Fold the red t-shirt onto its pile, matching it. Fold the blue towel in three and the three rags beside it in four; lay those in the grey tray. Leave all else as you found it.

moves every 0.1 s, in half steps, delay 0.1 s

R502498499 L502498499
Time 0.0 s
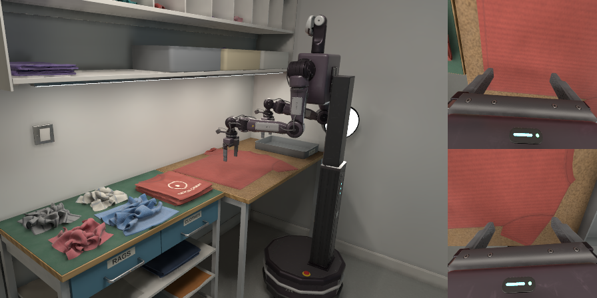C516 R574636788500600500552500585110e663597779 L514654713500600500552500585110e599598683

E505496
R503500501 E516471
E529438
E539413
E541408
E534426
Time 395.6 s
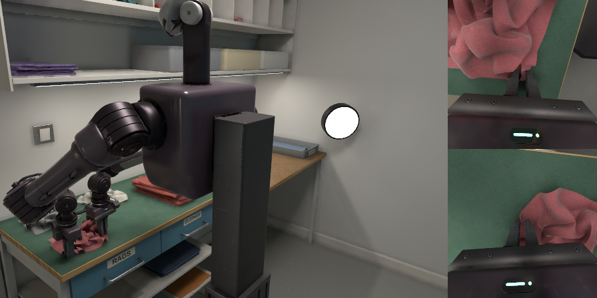C516 R384683542500600500456499410004e455585538 L367683504494600506577508437012e387594430

R509506501500500500497
L499506503
L499506503500500500495
L498504501
L500504500
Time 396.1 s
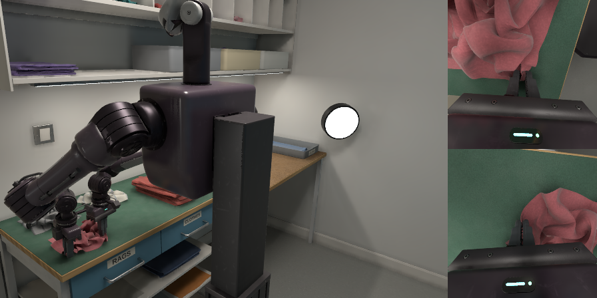C516 R384683542499600500456499410002e456586539 L366683505494600505577508436011e387594431

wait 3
L502502499
R509496501e494486490 L502494499e500490506
R509480501e494470490 L500478500e501474508
R506460500e495458493 L503458501e500460506
R508444499e498454501 L506444500e500454504
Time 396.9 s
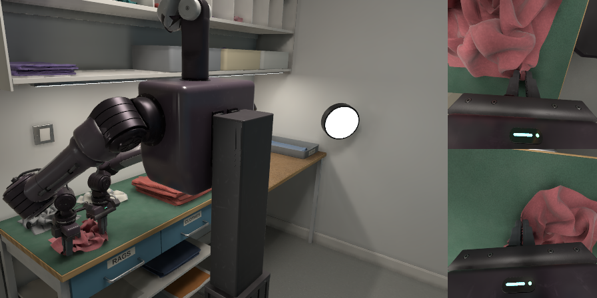C516 R384681542500600499456499410002e455583539 L366680505494600505577508437011e387591431

R508440499e499454503 L506442498e498454505
R508450499e496454495 L504452498e499456507
R506456500e493454492 L502458499e499458509
R504458500e493454492 L502460499e501460508
R504458500e493454492 L502460499e501460508
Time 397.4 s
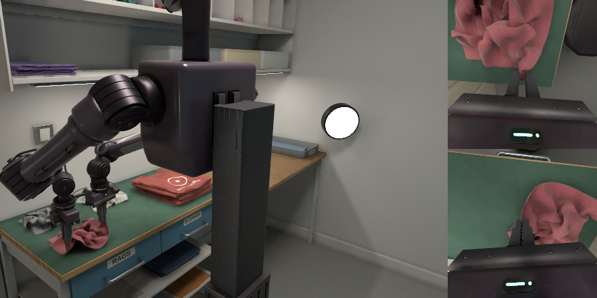C516 R384667542500600500456499410002e456572540 L366666505493600505577508437011e387579431

R506464500e491454489 L504464498e502460510
R506474500e489458483 L504476500e503466512
Re490476487 L504490500
hold
hold
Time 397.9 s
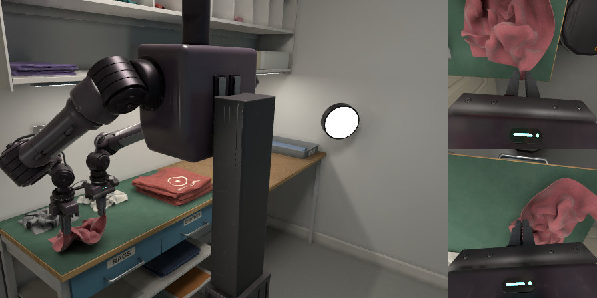C516 R384661542500600500456499410002e455562539 L366660505494600505577508437011e387570431

hold
hold
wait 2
L502498499
hold
R506494500500502500500 L503496501
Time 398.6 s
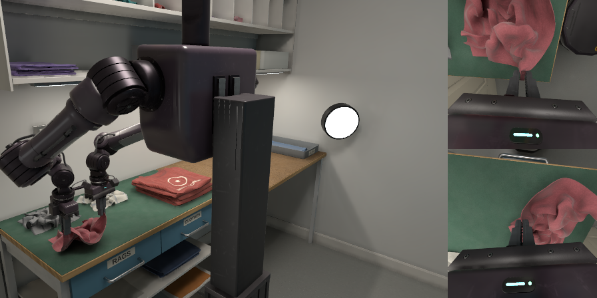C516 R384661542500600500456499410002e456563539 L366660505494600505577508437011e387570431

R507488501501506502500 L503490501
R510480503502510506500 L500482500501498502500
R513474505503514507500 L496474500504498505500
R516468507503516507500 L496468502504498505500
R516460507504520509500 L496462502505498507500
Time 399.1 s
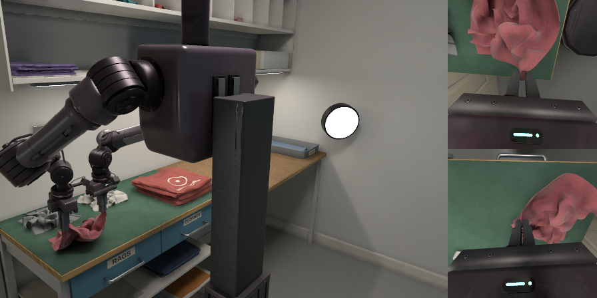C516 R386657543496600502448499414002e461566545 L365656505491599507577511438011e386569429

R514458507505524511500 L492458501505498507500
R515458509505524511500 L492458501505496507500
R515458509505522511500 L492458501505496507500
R513458510505524511500 L494460500505498507500
R515458509505524511500 L492458501505498507500
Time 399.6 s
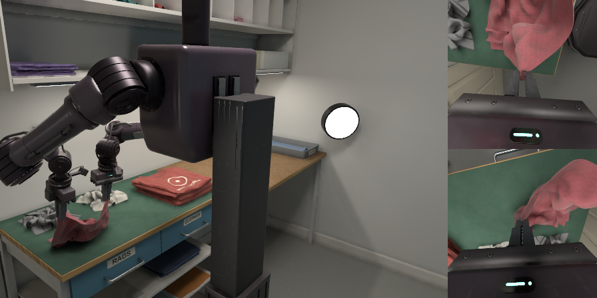C516 R389645545486599508431496427002e472571553 L363645506485598511578519440011e384567425

R515456509507524512500 L492458501505498507500
R515458509507522512500 L494458500506498508500
R509458511503520514500 L494458502508498510500
R508458514505518517500 L495456504510498513500
R506456515506516519500 L498456505511498515500
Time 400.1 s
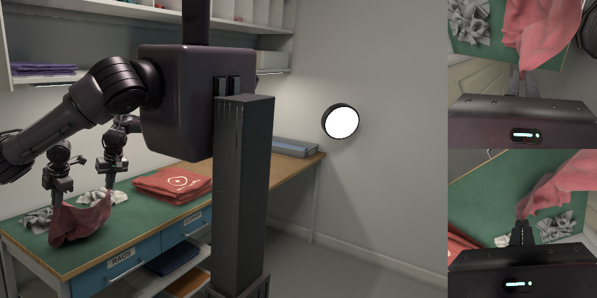C516 R391634548476596517418490443002e479573557 L360634506477596517577529444011e383564420

R507454517504516520500e531510511 L499456507511500517500
R507456517504516520500 L499456507511500517500
R507456517506516521500 L499456507511500515500
R505454517506516521500 L498456505511500515500
R505454517505516522500 L498454505513500516500
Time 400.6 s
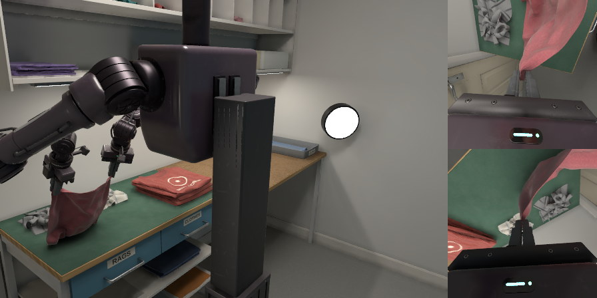C516 R392622553462588527414476455002e488576561 L359622508463589527572546448011e382562414

R506456515505516522500 L498454505513500516500
R506454515506516521500 L498454505511500517500
R505450517506512521500 L499450507512500519500
R504448520507510523500 L497448510515500520500
R503444518510508524500 L496446512515500520500
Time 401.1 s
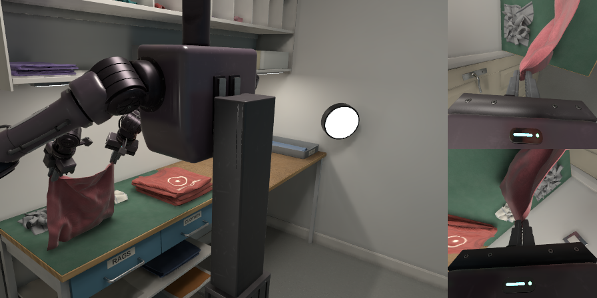C516 R393609557449577538415461465002e496575565 L357609510449577537563563455011e382559408

R503442518510506524500 L499444513515500520500
R503442518510506524500 L498442512515500520500
R505444517508506525500 L498442512515500520500
R504450516506504521500 L499450509512500519500
R503458512507504517500 L500458506511500515500
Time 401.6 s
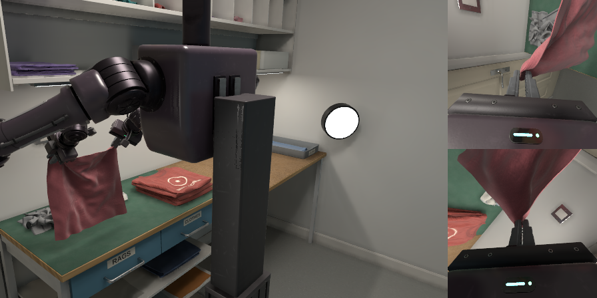C516 R394594563436560547423445466002e505563576 L356594513436561547549579465010e381555402

R504470509505504513500 L500470504508502510500
R502480506504502509500 L499478503505500507500
R501490502
R503496501 L504496500501500502500
L504500498
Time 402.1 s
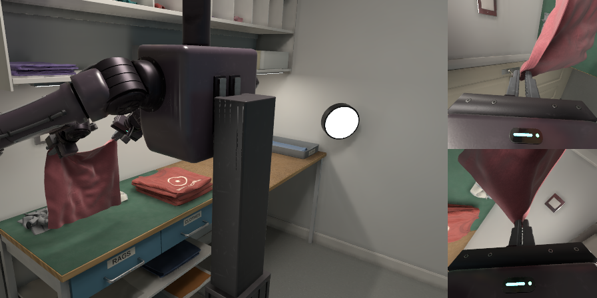C516 R394588565432553551427440465002e507555582 L356588514432554550544584469010e380550400

hold
hold
L502498499
hold
R499498498
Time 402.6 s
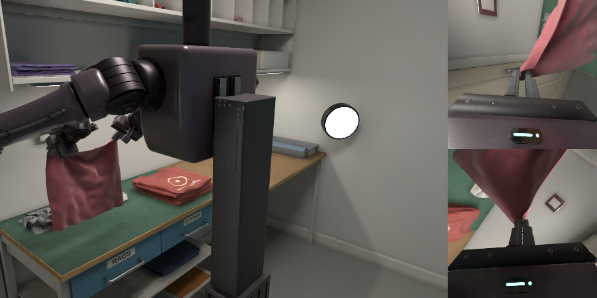C516 R394588565432553551427441465002e507555582 L356588514432553550543585469010e380550399

R498498496
hold
hold
R502498499
hold
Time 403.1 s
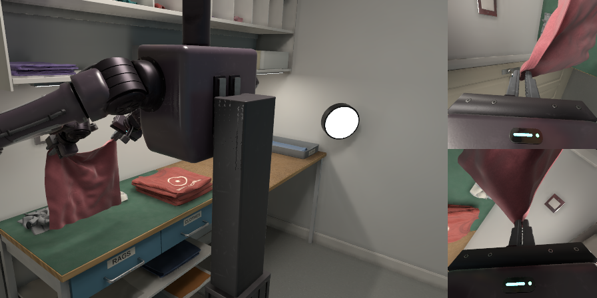C516 R393588564432553551427441465002e507555581 L356589514432553550543585469010e380550399

hold
hold
hold
hold
hold
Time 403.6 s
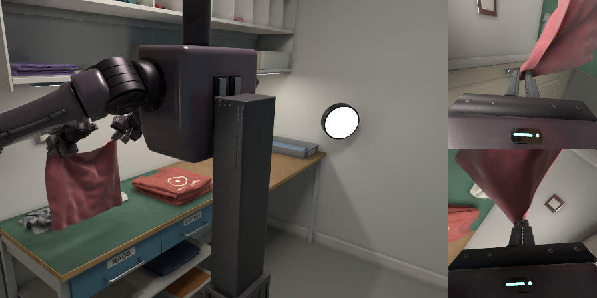C516 R393588564432553551427441465002e506555581 L356589514432553550543585469010e380550399

hold
hold
hold
hold
hold
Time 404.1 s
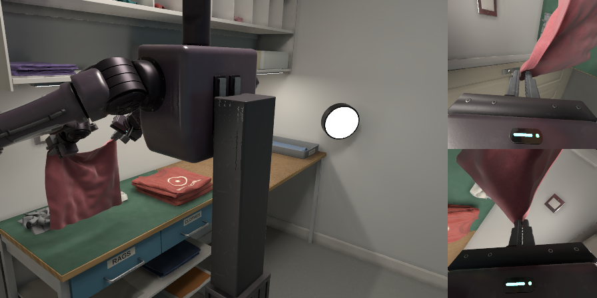C516 R393588564432553551427441465002e506555581 L356589514432553550543585469010e380550399

hold
hold
hold
hold
hold
hold
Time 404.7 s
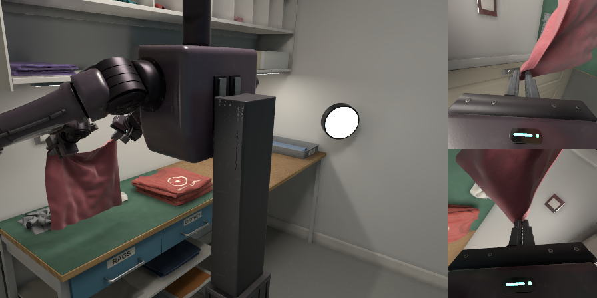C516 R393588564432553551427441465002e506555581 L356589514432553550543585469010e380550399

hold
B499499500
B496494501
B490484501
B483472502
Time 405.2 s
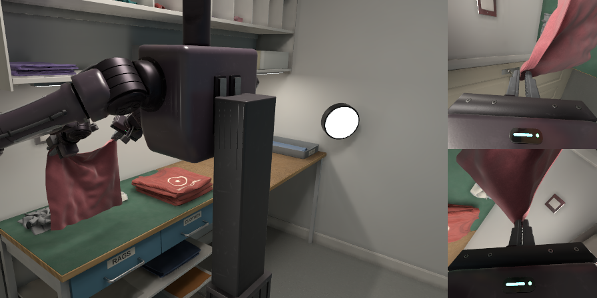C516 R394588564432553551427441465002e508555582 L357589514432554550544584469010e381550400

B477463502
B472456502
B469450503
B468447504
R497500497 B468447504
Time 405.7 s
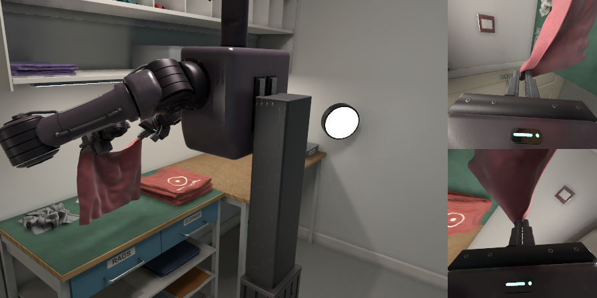C516 R420588573432553550428440465002e530555591 L383588523431553549543585469010e404550408

B469450503
B471454503
B475460502
B480468502
B486478502
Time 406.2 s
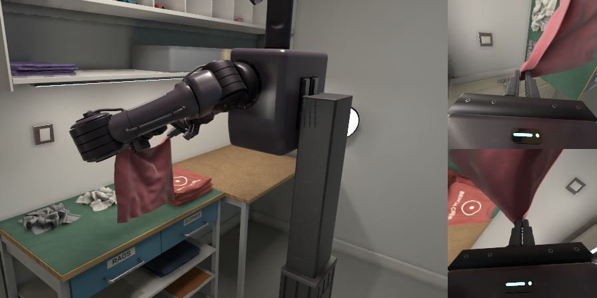C516 R447588583431553549428440464002e557555602 L411588533430553548544585470010e435550417

B493488501
B498496500
B501496500
B501490500
B501483500
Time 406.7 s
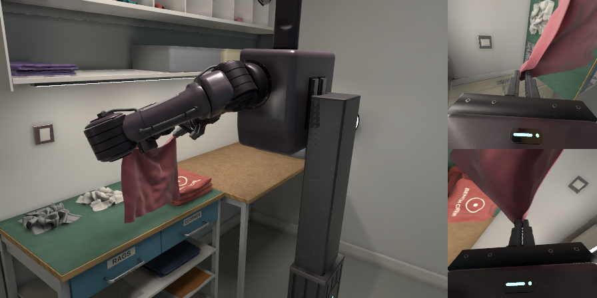C516 R450588585431553549428441463002e564555605 L414589534430554548544584470010e442550420

B501477500
B502471499
B502466499
B502462500
B503459501
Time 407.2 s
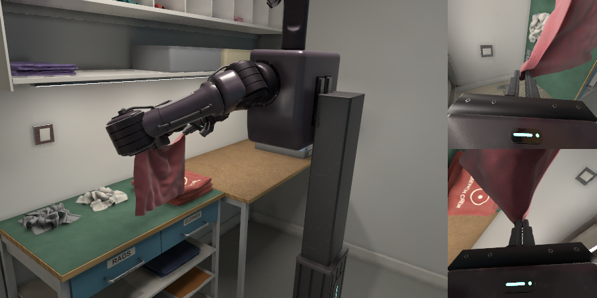C516 R460588599431553549428440464002e572555617 L424588548430553548544585470010e449550432

B504455500
B504450499
B503446499
B503444500
B504441500
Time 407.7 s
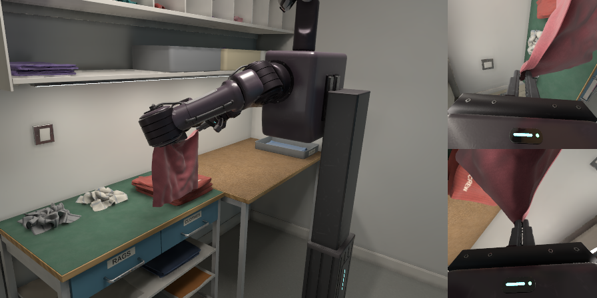C516 R474588621431553549428441464002e586555639 L438589571431553548544585470010e463550454

B505438500
B505437500
B504436500
B504435499
B505435499
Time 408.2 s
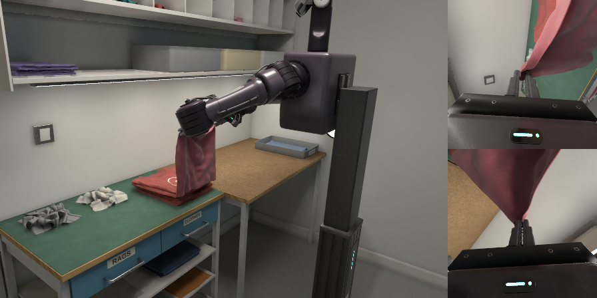C516 R493588651431553549428441464002e604555668 L457589600431553548544584470010e482550483

B505435500
B504435500
B504436500
B504438499
B504441500
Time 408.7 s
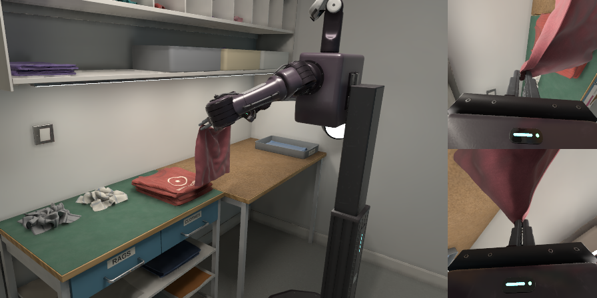C516 R513588682431553549428440464002e624555698 L477589631430553548544585470010e501550514

B504443500
B504446500
B504449499
B503454500
B503458500
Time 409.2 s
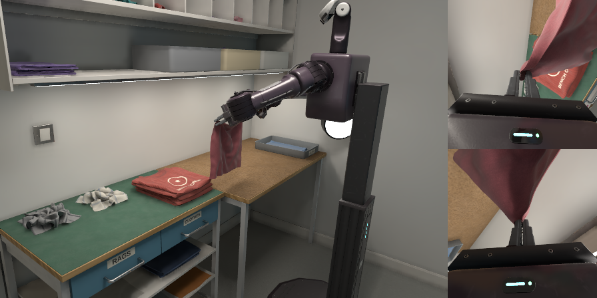C516 R530588708431553549428440464002e641555724 L493588657431553548544585469010e518550540

B503462500
B502467500
B502472500
B502477499
B501483500
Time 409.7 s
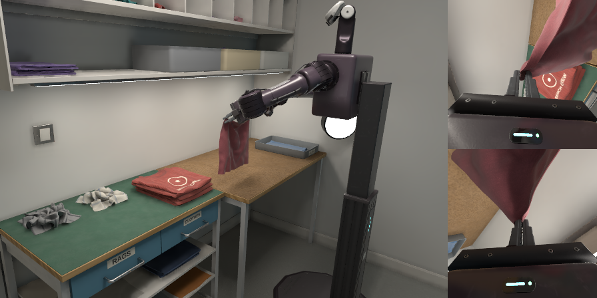C516 R540588723431553549428440464002e652555741 L504588673431553548544585469010e529550557

B500489500
B500494500
B502496500
B507491500
B514481500
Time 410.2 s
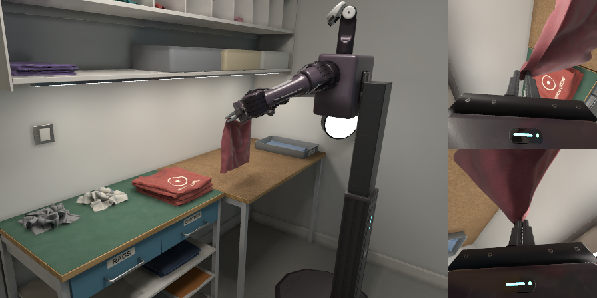C516 R542588727431553549428440464002e655555746 L506588676431553548544585470010e532550562

B522471500
B528463500
B532456500
B535452500
B537450500
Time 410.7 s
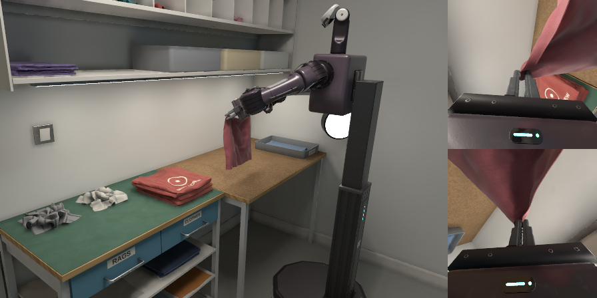C516 R542589752431553549428441464002e656555767 L505589701431554548544584469010e532550584

B537450500
B536451500
B533455500
B529461500
B524469500
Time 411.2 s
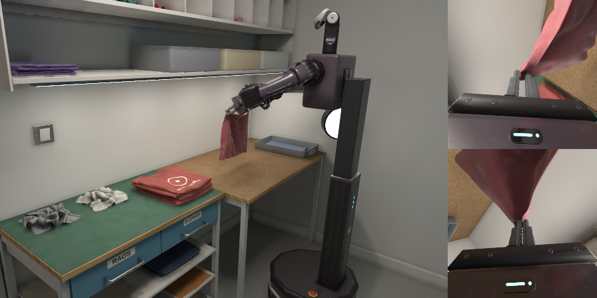C516 R542589785431553549428440464002e655555801 L506589734431554548544584469010e532550616

B517477500
B510486500
hold
hold
hold
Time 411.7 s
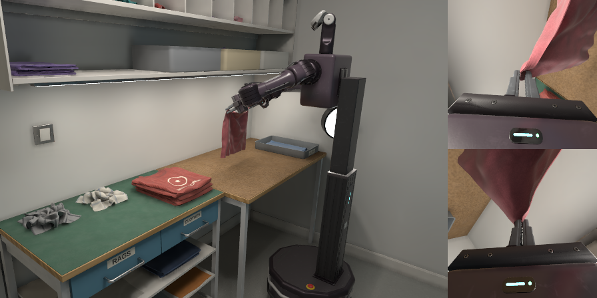C516 R542588796431553549428440464002e655555815 L506588745431553548544585469010e532549630

hold
hold
hold
hold
hold
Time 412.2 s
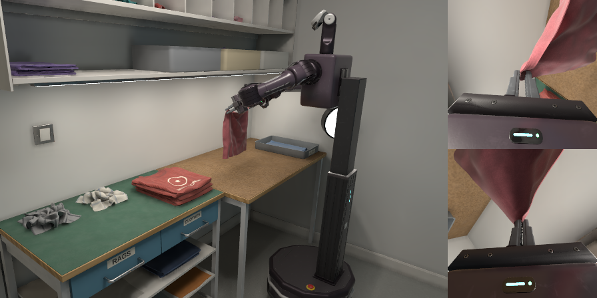C516 R542589795431553549428441464002e655555814 L506589745431553548544584469010e532550630

hold
hold
hold
hold
hold
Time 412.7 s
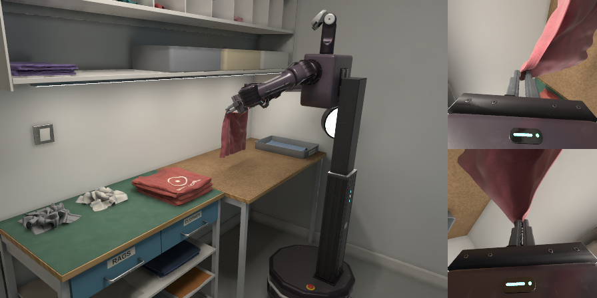C516 R542588795431553549428441464002e655555814 L506589744431553548544585470010e532550630

hold
hold
hold
hold
hold
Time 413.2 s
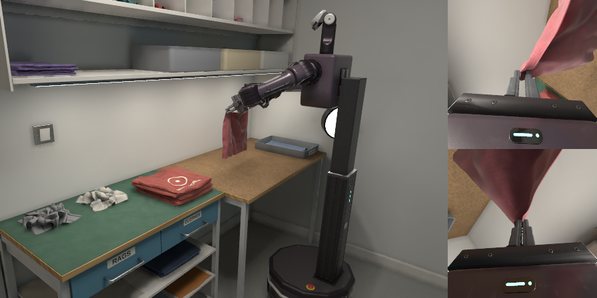C516 R542588795431553549428441464002e655555814 L506589744431553548544585470010e532550630

hold
hold
hold
hold
hold
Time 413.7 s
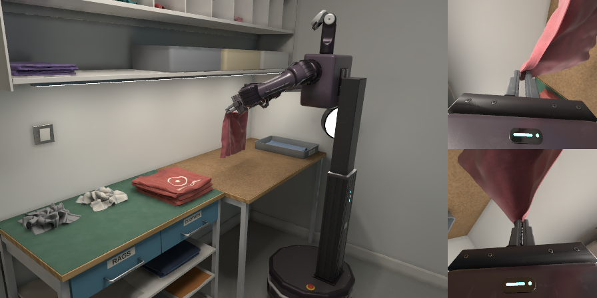C516 R542588795431553549428441464002e655555814 L506589745431553548544585470010e532550630

hold
hold
hold
hold
hold
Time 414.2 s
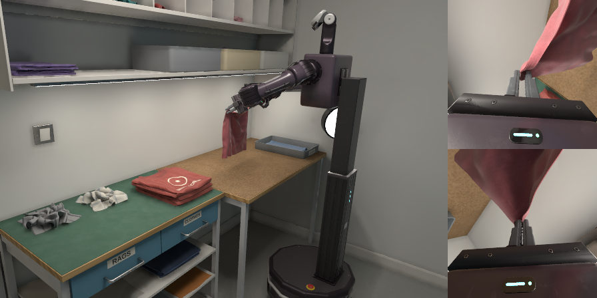C516 R542588795431553549428441464002e655555814 L506589744431553548544585470010e532550630

hold
hold
hold
hold
hold
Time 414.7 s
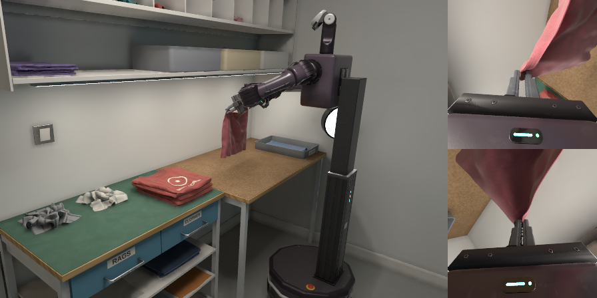C516 R542588795431553549428441464002e655555814 L506589744431553548544585470010e532550630

hold
hold
R507500497 L507500495
R515504494 L512504491
R522508489 L518508486
R527510487 L521510483500502500500
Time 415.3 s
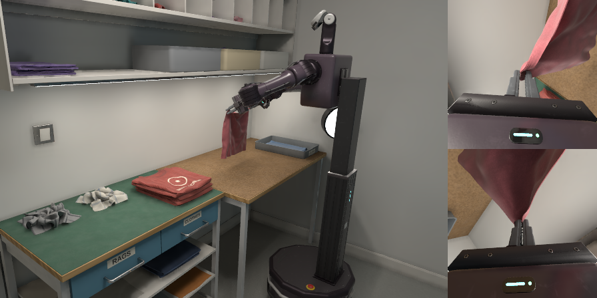C516 R544589794431553549428441464002e656554815 L507589743431553548544585470010e532549629

R531512486 L524512480
R533514485500502500500 L526514479501502502500
R533514485 L528516478
R533516485 L527516477500502500500
R533514485 L527516477500502500500
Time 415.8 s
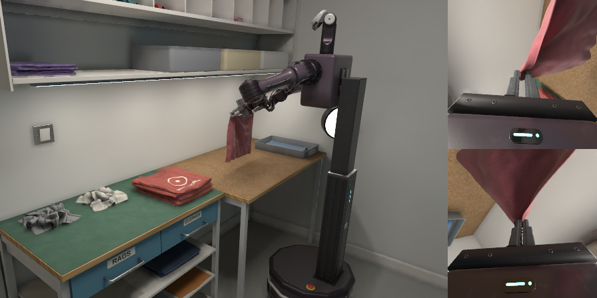C516 R552593790432553550428441465002e659550817 L514593738431553550543585469010e532544625

R535516484 L528514478
R534516483 L527514477
R532516483 L529516476
R533516481498502501500 L530516478
R533516481 L529516476
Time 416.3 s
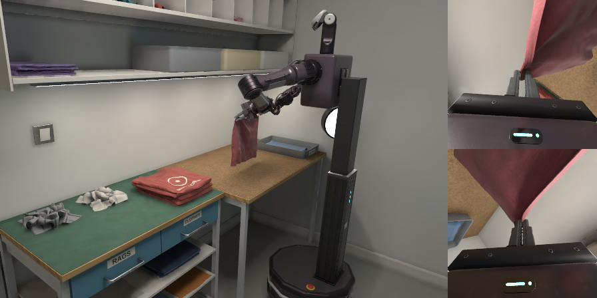C516 R561598786432553550428440465002e657539820 L521598732432553550543585468010e531540624

R533518481500500500500 L529516476e491508527
R531516481 L529516476e495520526
R528514483 L528516478e495522526
R525512486 L523510482e496522523
R520508490 L518508486e499522515
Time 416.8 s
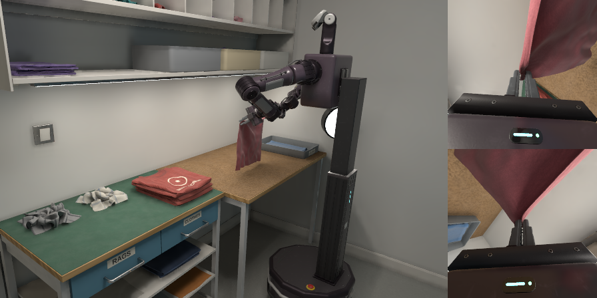C516 R568602781432553550428440465002e649530820 L527602726432553551543585468010e529542632

R515506494 L513504490e501518508
L509502495
hold
L504498499
hold
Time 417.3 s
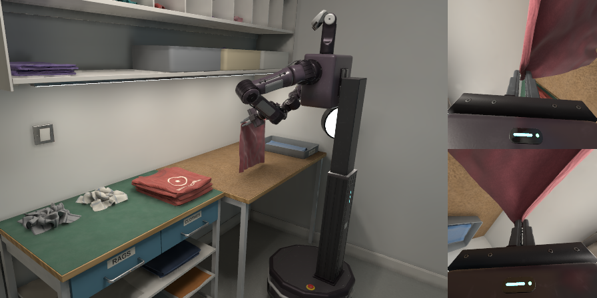C516 R570603780432553550428440465002e646528820 L529603724432553550543585469010e529546634

hold
hold
hold
R504500500
hold
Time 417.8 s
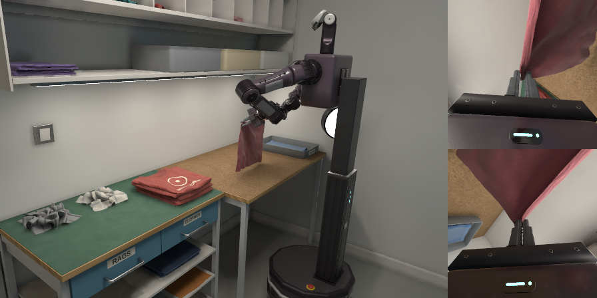C516 R570603780432553550428440465002e646528820 L529603724432553550543585469010e529546634

hold
hold
hold
hold
hold
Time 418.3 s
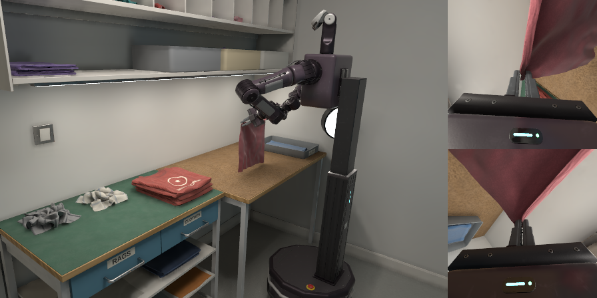C516 R570603780432553550428440465002e646527820 L529603724432553550543585469010e529546634

hold
hold
hold
hold
hold
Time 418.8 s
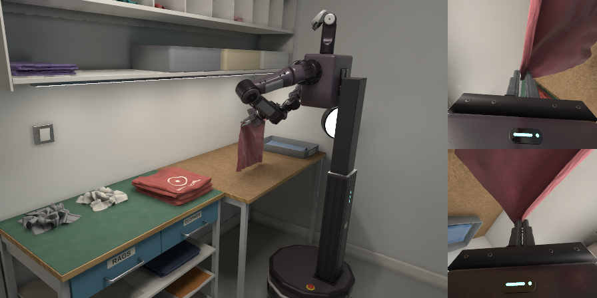C516 R570603780432553550428440465002e646527820 L529603724432553550543585469010e529546634

hold
hold
hold
hold
hold
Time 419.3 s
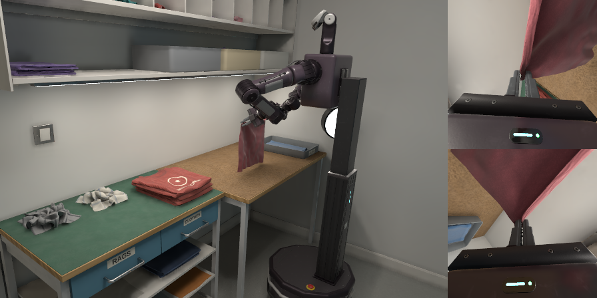C516 R570603780432553550428440465002e646527820 L529603724432553550543585469010e529546634

hold
hold
hold
hold
hold
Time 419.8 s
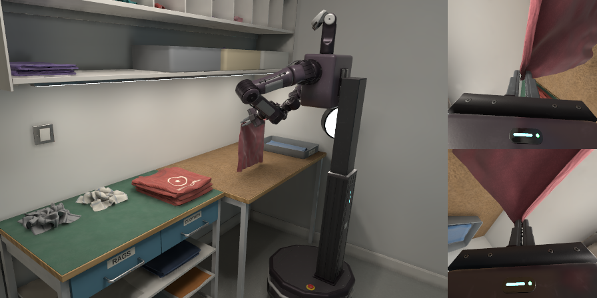C516 R570603780432553550428440465002e646527820 L529603724432553550543585469010e529546634

hold
hold
R499504503 L501504504
R495508504 L498508507e505502481
R488514509 L493514509499500498500e513506472
R485520512499500498500 L489518511e510500475
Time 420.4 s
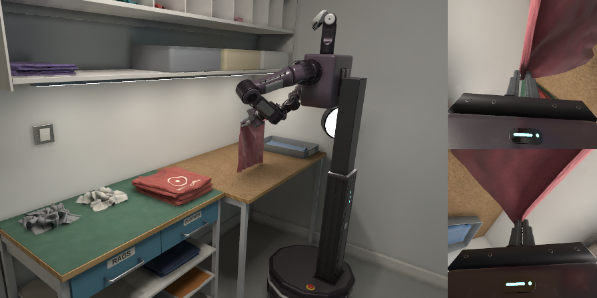C516 R570604781432553550428440465002e645527819 L528604725432553550543585469010e530546633

R482522514 L486520514499502498500e504492483
R481522516497500499500 L483522517e503494486
R477518519497500499500 L479518519499500498500
R474514523499500498500 L477516519499500496500
R474512521499500498500 L476512520497500497500
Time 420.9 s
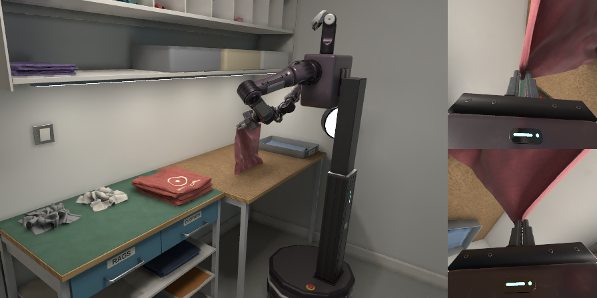C516 R564610785433555549427441466002e644530819 L522610730432554550544584468010e531546629

R475512518497500499500 L477512518
R474512521497500497500 L477514518499500496500
R474514521 L476514520499500496500
R476518520499500496500 L477518518497502497500
R475520518497500497500 L477520518496502495500
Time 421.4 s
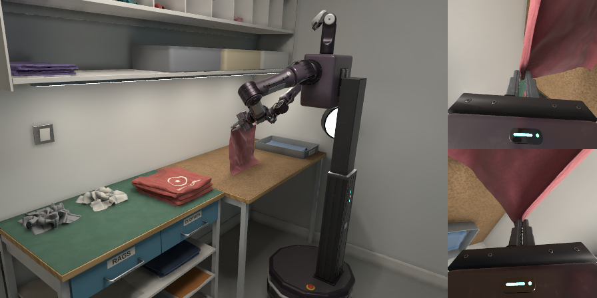C516 R556614791434558549425442467002e646535819 L514614735434557548547582466010e532548628

R477520518496500495500 L479522517496500495500
R478520515496500495500 L479520517496500495500
R479520517497500497500 L479520517498500494500
R477522518497500497500 L477520518498500494500
R477520518496500495500 L477522519497500497500
